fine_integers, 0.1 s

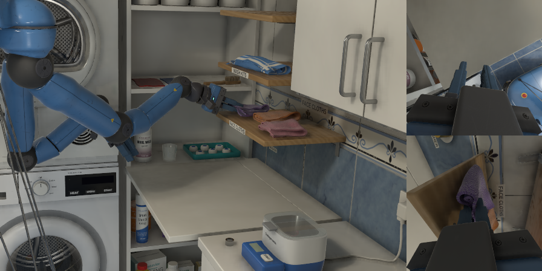R 797 96 286, 94 -8 -34, 34 -3 94, 10. L 456 267 84, 52 -9 -85, -62 -72 -31, 29. Base. Camera -9 -1657 677, 35 90 -25, 94 -35 3
79744,9633,28581,15075,13900,9748,985,45554,26704,8448,-26874,11114,-8150,2926,0,0,0

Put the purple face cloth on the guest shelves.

79818,9637,28689,15082,13906,9741,2785,45571,26702,8474,-26873,11114,-8155,2926,-15,-7,-1
